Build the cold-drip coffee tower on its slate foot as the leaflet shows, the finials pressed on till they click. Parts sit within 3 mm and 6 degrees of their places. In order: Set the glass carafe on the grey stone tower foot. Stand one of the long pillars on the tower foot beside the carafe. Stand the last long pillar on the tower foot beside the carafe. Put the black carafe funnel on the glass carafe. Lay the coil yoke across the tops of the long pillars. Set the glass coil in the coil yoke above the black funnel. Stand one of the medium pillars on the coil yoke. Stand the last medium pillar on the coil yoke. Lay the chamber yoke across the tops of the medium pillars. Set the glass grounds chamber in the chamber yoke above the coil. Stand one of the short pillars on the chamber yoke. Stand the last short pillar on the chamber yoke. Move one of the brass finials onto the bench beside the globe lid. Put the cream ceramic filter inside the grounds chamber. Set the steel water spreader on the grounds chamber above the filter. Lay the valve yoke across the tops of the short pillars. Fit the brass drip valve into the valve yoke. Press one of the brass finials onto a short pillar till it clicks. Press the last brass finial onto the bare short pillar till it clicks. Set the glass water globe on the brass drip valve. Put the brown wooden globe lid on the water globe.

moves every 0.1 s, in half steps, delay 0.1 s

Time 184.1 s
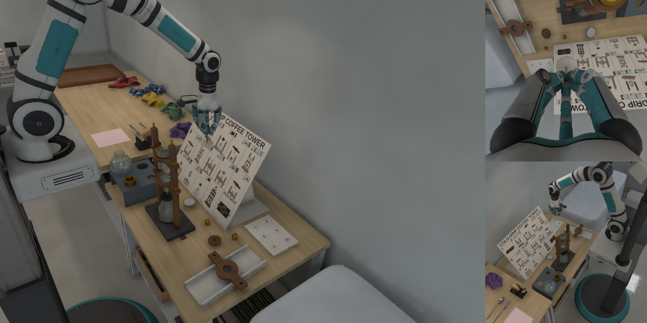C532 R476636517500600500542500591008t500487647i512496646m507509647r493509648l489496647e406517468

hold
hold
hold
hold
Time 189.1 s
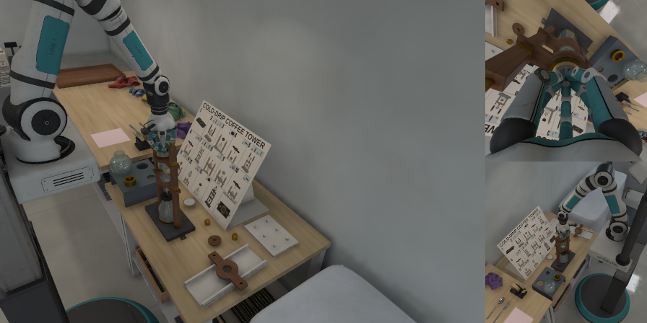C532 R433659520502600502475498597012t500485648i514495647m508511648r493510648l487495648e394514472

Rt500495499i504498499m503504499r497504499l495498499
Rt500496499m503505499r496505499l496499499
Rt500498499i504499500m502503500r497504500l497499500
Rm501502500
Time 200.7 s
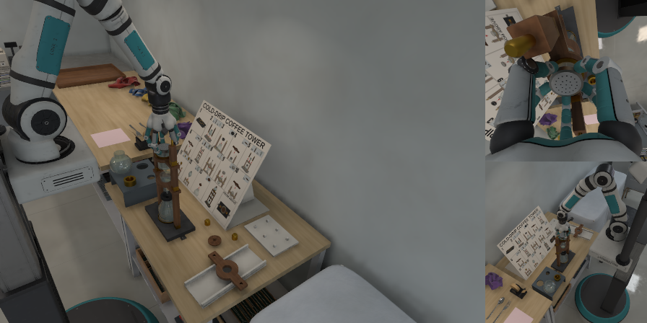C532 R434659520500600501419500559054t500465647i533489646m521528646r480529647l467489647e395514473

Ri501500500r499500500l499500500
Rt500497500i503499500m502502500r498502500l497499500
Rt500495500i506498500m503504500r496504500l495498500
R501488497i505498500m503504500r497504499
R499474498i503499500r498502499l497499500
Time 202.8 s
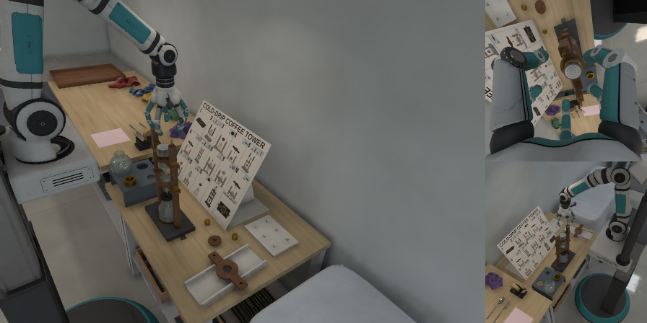C532 R443631509500600501419499559098t500443647i554483647m533546647r466546646l446482647e382507455

R572536419498496501500t500489500i511496500m507510500r493510500l488496500
R570540420t500491500i509497500
R570540420499498498500
R570540420499496498500
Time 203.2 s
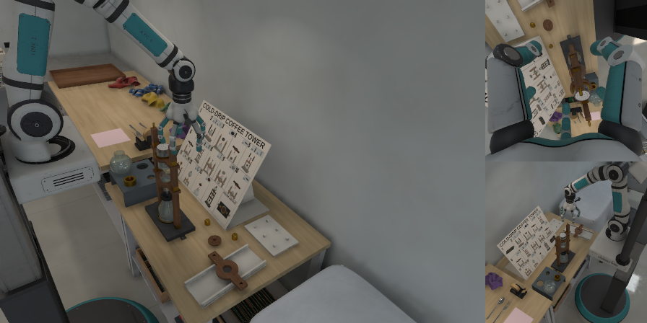C532 R459638493499600501418499558123t500430647i566478647m541556647r459556647l434478647e390509455

R570542420
R570542420499498498500l499500500
R570540420499498498500
R569542421
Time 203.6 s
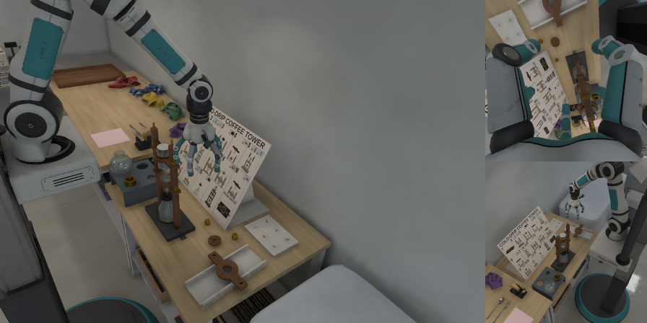C532 R474647477499600501417499556125t500429647i568478647m541557647r459557646l433478647e403513455

R567546424499498498500
R566552426499496498500
R560562431
R552574439497498499500
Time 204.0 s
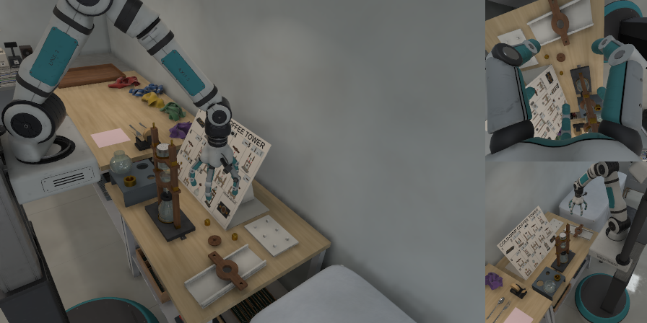C532 R489657461499600501416499554126t500429647i568478647m541557647r459557646l432478647e418520451

R543584449
R535594459499498498500
R524602470
R514606481499498498500
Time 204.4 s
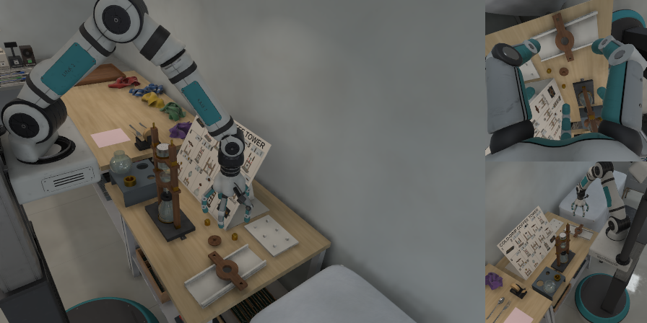C532 R499676451499600501415499553126t500429647i568478647m541557647r459557646l432478647e434532447

R505608491
R501610497
R498610501
R498610501
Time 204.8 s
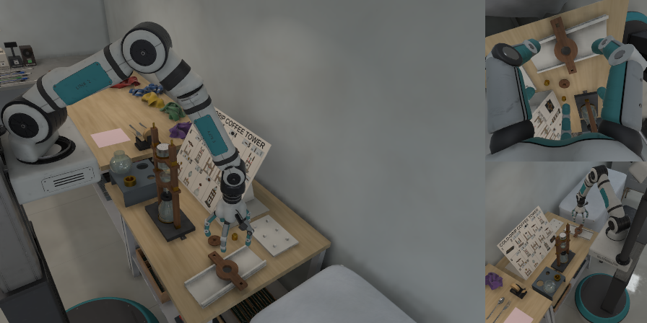C532 R500700449499600500415499552126t500429647i568478647m541557647r459557646l432478647e446548447

R498608501
R497606499
R497600499
R497590499
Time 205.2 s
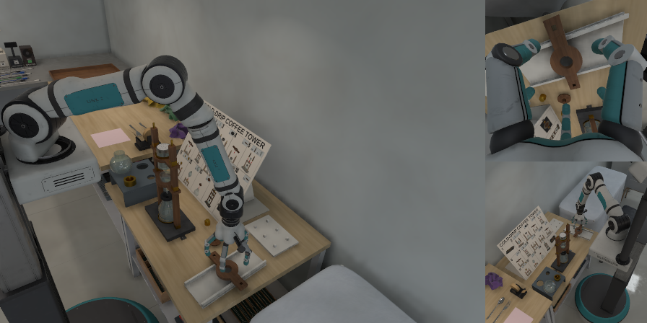C532 R500724449499600500415499552126t500429647i568478647m541557647r459557646l432478647e455567447

R498564501
R498538501
R498514501
R497502499
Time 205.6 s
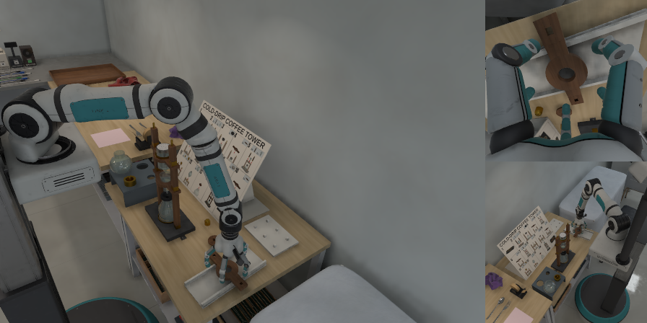C532 R500736449499600500415499552126t500429647i568478647m541557647r459557646l432478647e458580447

hold
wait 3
R496498502
R497498503
hold
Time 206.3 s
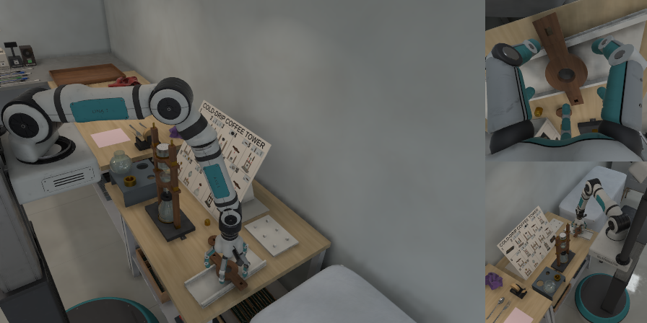C532 R500736449500600500415499552126t500429647i568478647m541557647r459557646l432478647e458581447

hold
hold
R497498499t500499501i492503501m495493501r498502501l508503501
Rt500498501r497504500
Rt500497501i492503501r497504500l508503501
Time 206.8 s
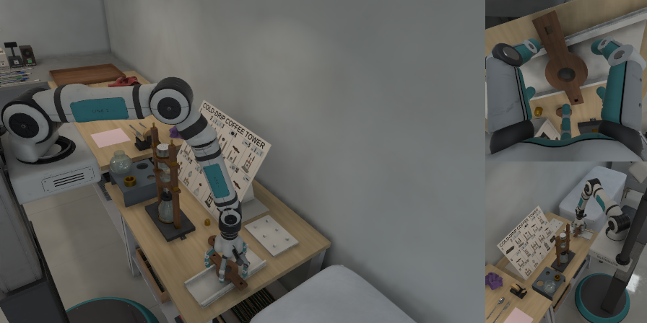C532 R500736449500600500415499552125t500428647i565479647m540554647r458558647l435479647e458581447

Rt500496500i492502500m495493500r497504499l508502500
Rt500495500i492502500m496494500r497504500l508502500
Rt500495500i493502500m496495500r498503500
Rt500496500i495502500m497496500r498503500l505502500
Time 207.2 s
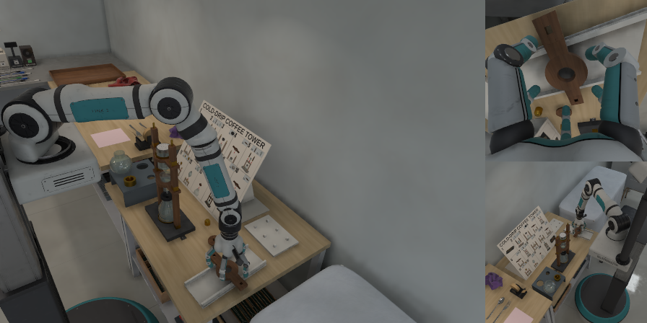C532 R500736449500600500415499552126t500423648i555482647m534547648r454563647l445482648e458581447

Rt500495499i496501499m498497499r498503499l503501499
Rt500495499r498503500
Rt500495499l502501499
Rr499502500
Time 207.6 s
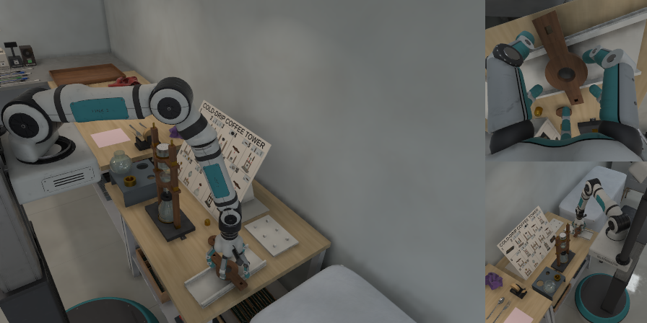C532 R500736449500600500415499552130t500417647i551483647m531543647r452567646l449483647e458581447

Rt500497500r498502500
R498500501t500496500r498503500
R498508501t500496499r498503499
R497516499499498498500t500495499r498503499
R497522499t500494498r498503499
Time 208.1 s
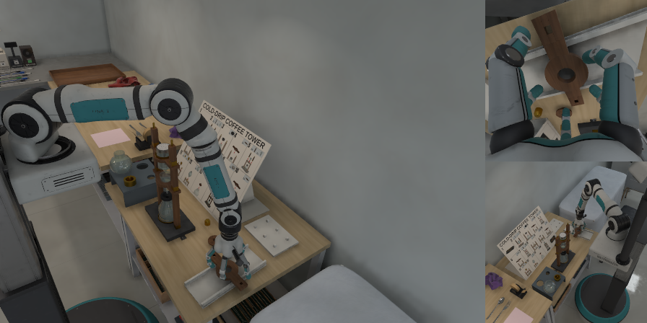C532 R500738450500600500415499552137t500411646i550483647m531543647r449570646l449484647e459581447

R498522501
R498520501t500495498
R497516499t500496498r498502499
R497508499t500496499
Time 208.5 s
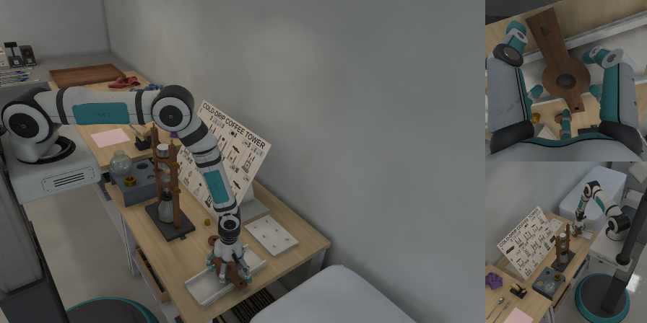C532 R500743450500600500414500552143t500405644i550483647m531543647r447573645l450484647e459586448

Rt500497499
Rt500497499r499502500
Rt500497499
Ri494502500m496494500l506502500
Rr498502499
Ri494502500m496494500r498502499l506502500
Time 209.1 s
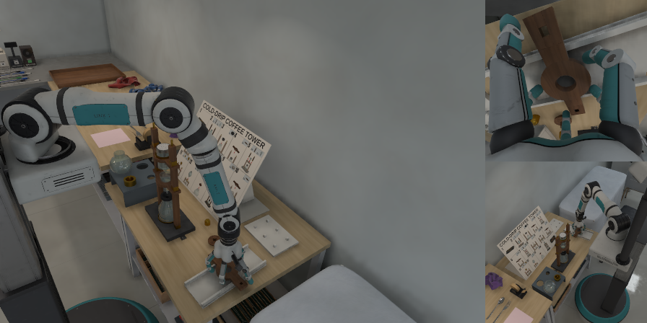C532 R500743449500600500414500552149t500399642i550484647m531543647r445576645l450484647e459587448

Rt500501500i494502500m496495500l506502500
Ri494503500m495494500l506502500
Ri494503500m495494499l507502500
Ri493503499m495493498l508502499
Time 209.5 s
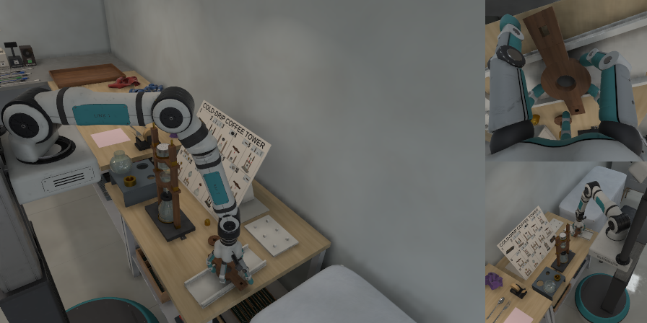C532 R500743449500600500414500552146t500400642i545485647m528538647r443577644l454485647e459587448

Ri492504499m495492499
Rt500499499i492504498m496492498
Ri492505498
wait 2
R500486500
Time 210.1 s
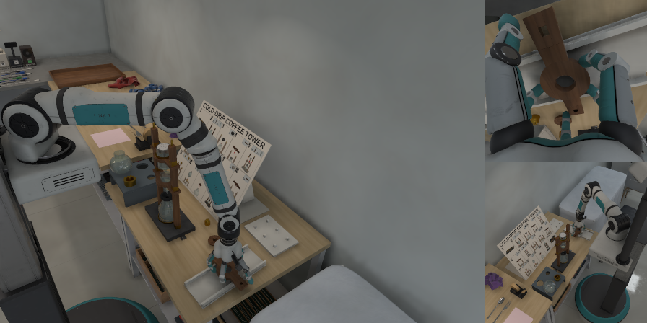C532 R500743449500600500414500552146t500399641i544486647m526537647r443577644l453484648e459587448

R500468500
R498440501
R497416499
R497396499
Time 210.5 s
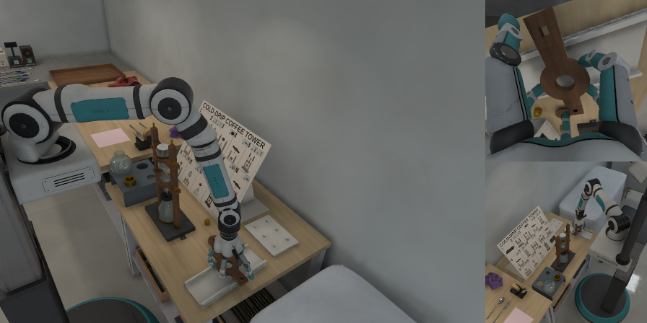C532 R500735450501600500414500552146t500399641i544486647m526537647r443577644l453484648e458581448

R497388499
R498386501
R497386503
R498388510
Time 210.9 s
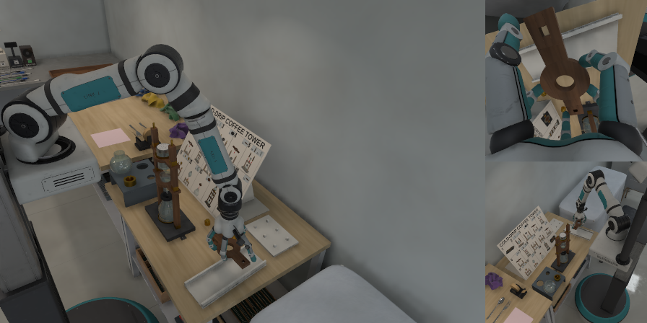C532 R500711450501600500414501552146t500399641i544486647m526537647r443577644l453484648e453561447

R494388518501502502500
R489392531
R486398543
R483406557500502500500
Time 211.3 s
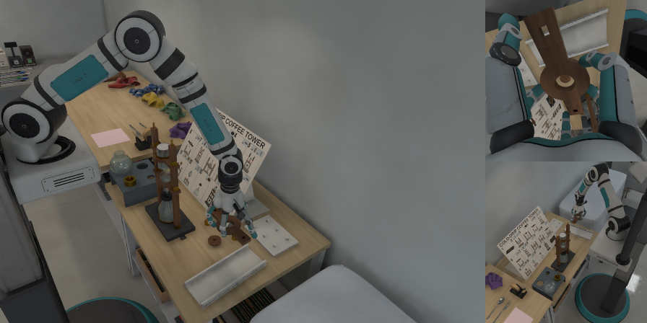C532 R498688455500600500415500553146t500399641i544486647m526537647r443577644l453484648e442543449

R481412567
R476422577501502502500
R472430583501502502500
R470438589500502500500
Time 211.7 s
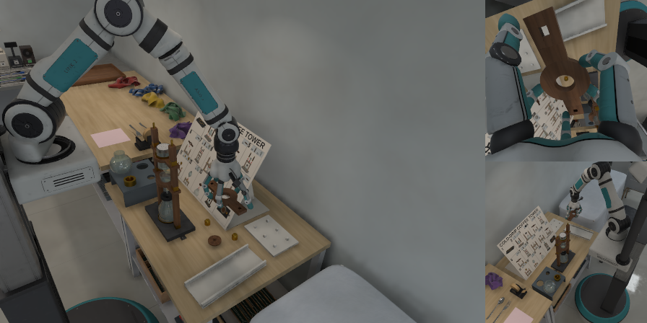C532 R494670470500600500416500554146t500399641i544486647m526537647r443577644l453484648e431530455

R467442590500502500500
R461442586501502502500
R455440582501502502500
R446440577
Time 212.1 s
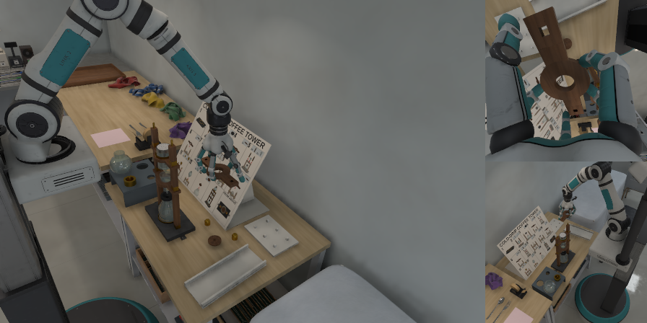C532 R486658489500600500417500555146t500399641i543486647m526537647r443577644l453484648e420523462

R436440570500502500500
R431440562
R424440556503502501500
R418442548
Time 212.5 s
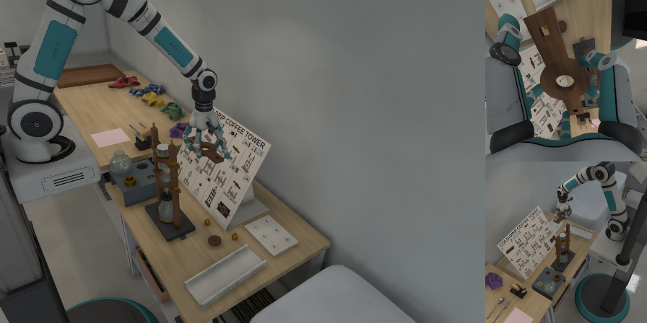C532 R472645504501600499417501556146t500399641i543486647m526537647r443577644l453484648e407516465

R413442541501502502500
R411444536501502502500
R407446533501502502500
R405450532501502502500
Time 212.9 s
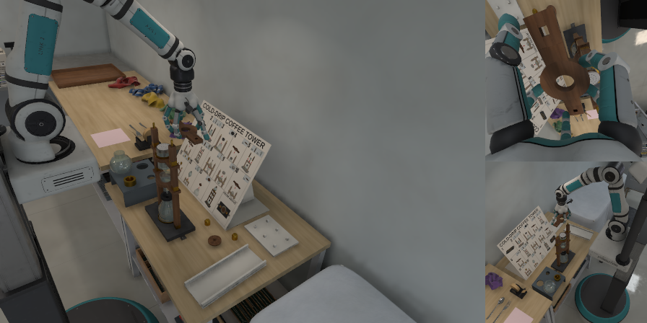C532 R453633513501600500418501558146t500399641i543486647m526537647r443577644l453484648e392510461

R409460530
R423498524
R442538516
R469548509
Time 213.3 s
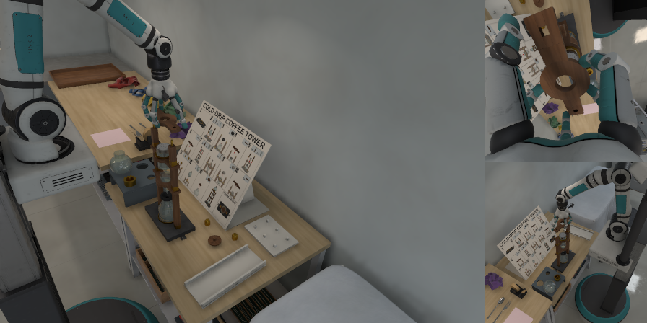C532 R435629519501600500419501558146t500399641i543486647m526537647r443577644l453484648e381507456

R492536501
R501518497
hold
hold
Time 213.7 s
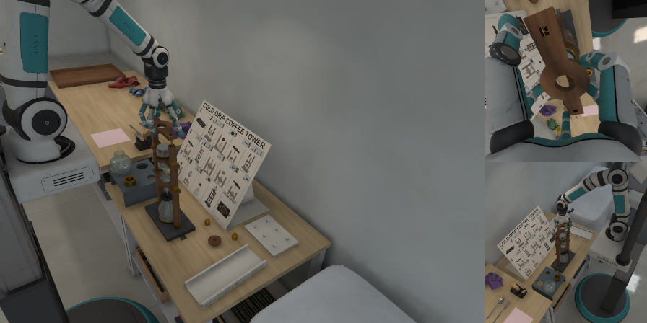C532 R433636520500600500419500558146t500399641i543486647m526537647r443577644l453484648e383508459

R498498496
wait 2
R500498496
R501498493
hold
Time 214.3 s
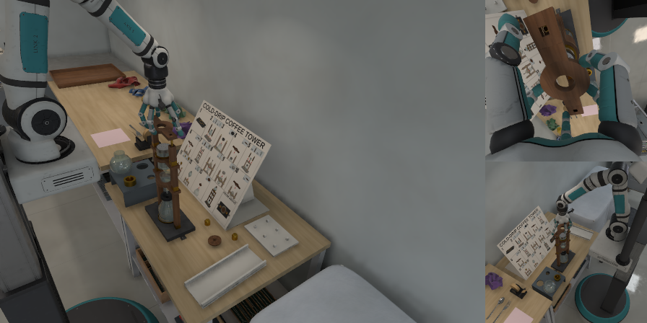C532 R432636520500600500419500558146t500399641i543486647m526537647r443577644l453484648e383508459

hold
hold
R501504497501498497500
R502512499
R501516497
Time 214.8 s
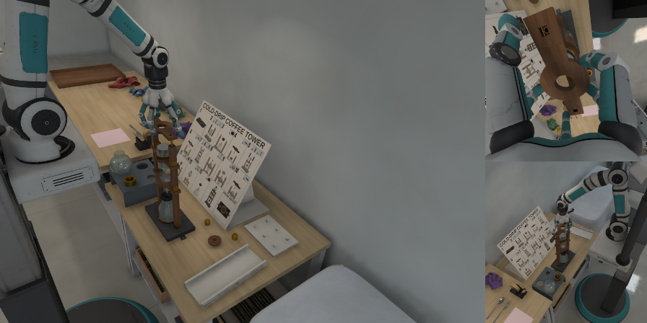C532 R433636520501600500418500558146t500399641i543486647m526537647r443577644l453484648e383508459

R501518497
R500520496
R500520496
R498518496
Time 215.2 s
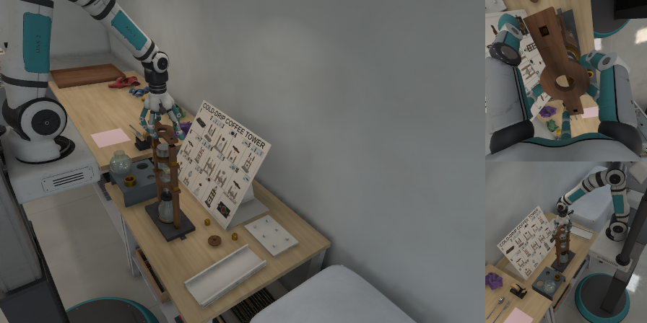C532 R433641520501600500418501558146t500399641i543486647m526537647r443577644l453484648e385509461

R499516498
hold
R500502496
hold
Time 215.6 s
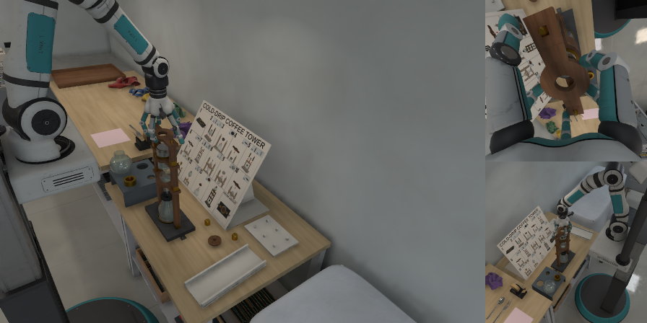C532 R433644520501600500418501558146t500399641i543486647m526537647r443577644l453484648e387510463

hold
Ri508497501m505507501l492497501
Ri509497501l491497500
Rm506507501
Ri508498500m505506500l493498499
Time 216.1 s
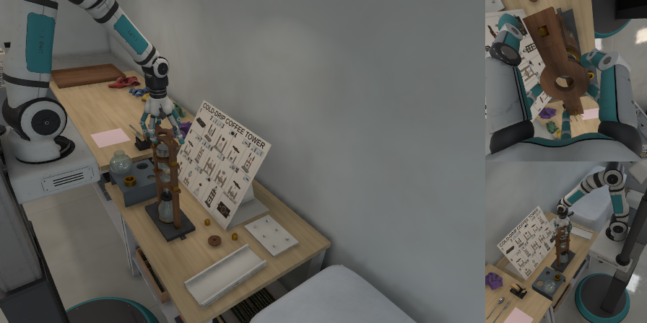C532 R433644520501600500418501558149t500399641i548484648m529541648r443577644l449483648e387510463

Ri506498499m504505499l495499499
Ri505498499m504504499l497500499
Rt500500501i504498499m503504499
Rt500501501
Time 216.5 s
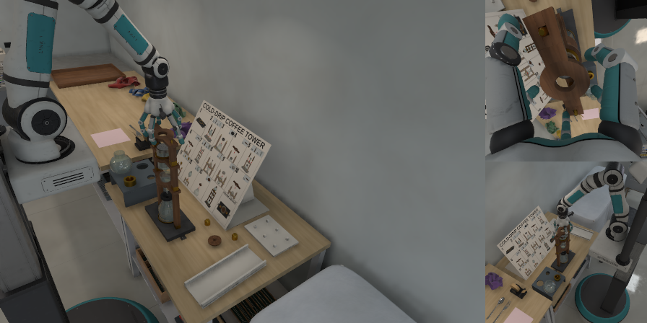C532 R433644520501600500418501558154t500399641i556482647m534547647r443577644l442481647e387510464

hold
Ri501500500
Rt500501500
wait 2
R500488496
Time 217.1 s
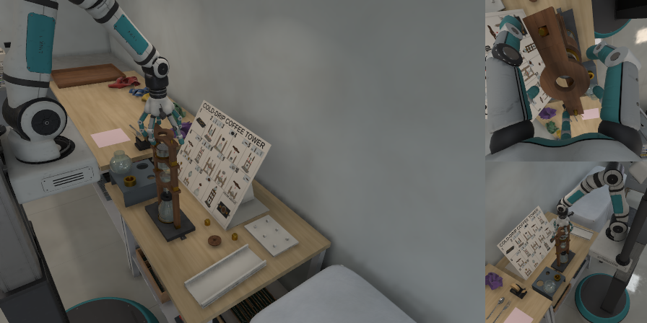C532 R433644520501600500418501558155t500401643i558481647m536550647r443577644l441481647e387510464

R500476496
R499460498
R499448498
R498454496
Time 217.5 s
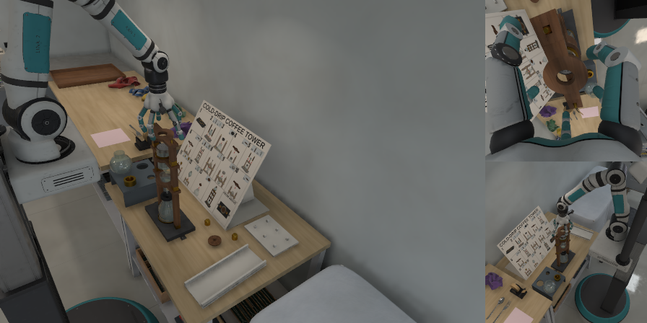C532 R433638520501600500418501558155t500401642i558481647m536550647r443577644l441481647e385509461

R500468496
R501484497
hold
hold
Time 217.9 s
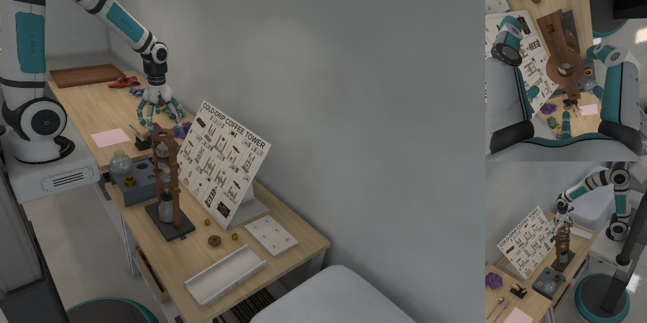C532 R433633520501600500418501558155t500401642i558481647m536550647r443577644l441481647e381508457

hold
R490500502t500512504i499501500m499499500r505494503l502500500
R477500512t500515504i495502500m497496500r507491503l505501500
R455502528500504500500t500517504i492503500m495493500r508489503l508502500
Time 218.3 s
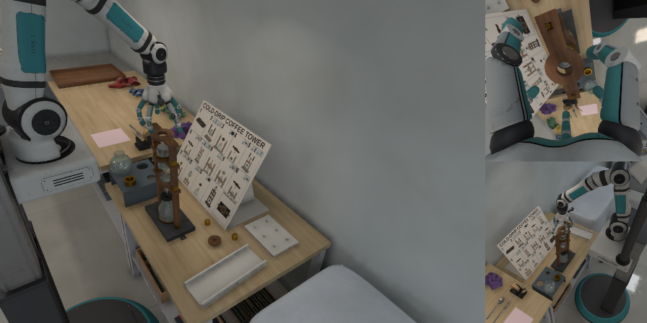C532 R432633521501600500418501558149t500406645i558481647m535549647r445575645l442481647e381508457

R437504542500508500500t500513501i490503500m494491500r508490501l510503500
R422508553500510500500t500511500i490503500m494491500r507490500l511504500
R416508558500512500500t500511500i495501500m497496500r507491500l505502500
R412508559501514502500t500511500i495501500m498496500r506491500l505502500
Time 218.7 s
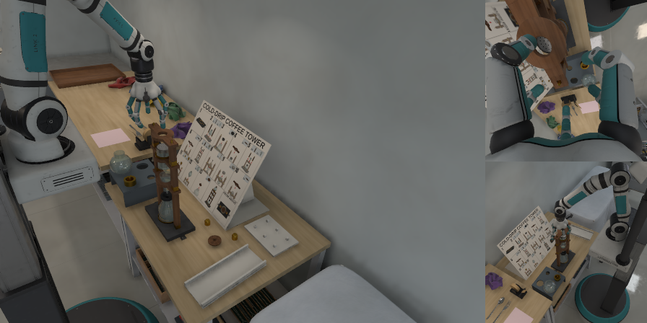C532 R417635530502600499422502562119t500424647i548485647m529540647r455562647l453484647e380508460

R412510559503514501500t500511500r506491500l502501500
R415520556503514501500t500511500r507491500
R417532555502514504500t500511500r507491500
R423550550502514504500t500511500r507491500
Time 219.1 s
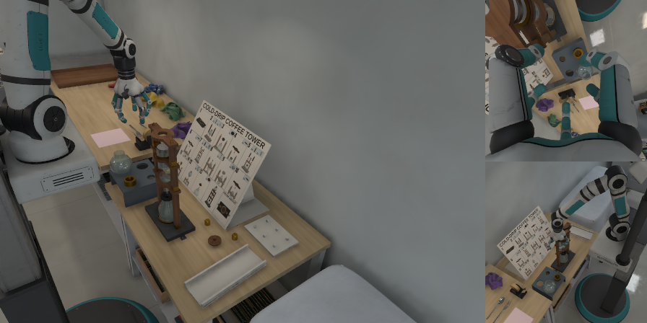C532 R399638543502600500429502570099t500438647i544485647m528538647r463551647l455486647e378509467

R434566545501514502500t500512500r507490500
R451582534501516502500t500511500r507490500
R464594524501514502500t500502499i496502499m497496499r502497499l505501499
R479602511503512501500t500506498i489504497m492490497r506492498l512504497
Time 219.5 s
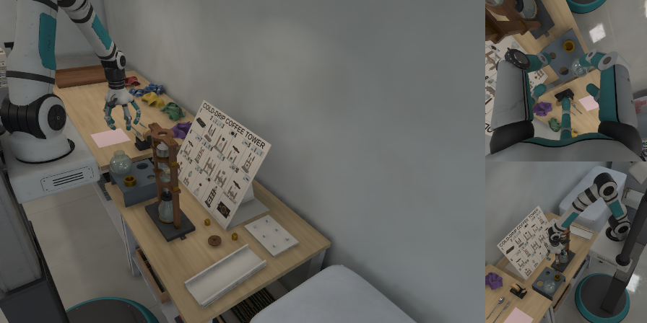C532 R386654552501600499437501578081t500451647i544485647m528538647r471541647l455486647e376515482

R489604505503510501500t500502500i501500500m500501500r501498500l499500500
R497604499t500504500i499501500m499499500r503496500l501501500
R501606497t500500501i506498501m504506501r500501501l493498501
R501606497
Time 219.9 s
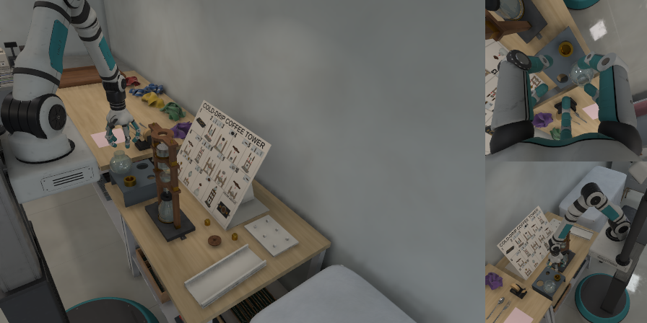C532 R383676554500600499441501581073t500454646i541487646m525534646r473537646l459487646e377525499

R501606497
R500606496r499500500
R500604496
R498596496
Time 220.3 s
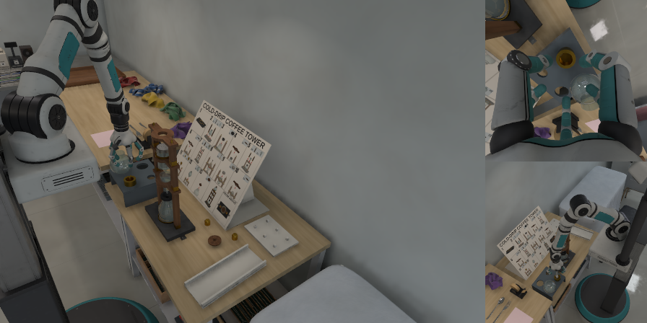C532 R383700554500600499441501581077t500454647i544486646m527538646r473538647l456486646e379541514

R498584496
R499558498
R501534497
R501514497
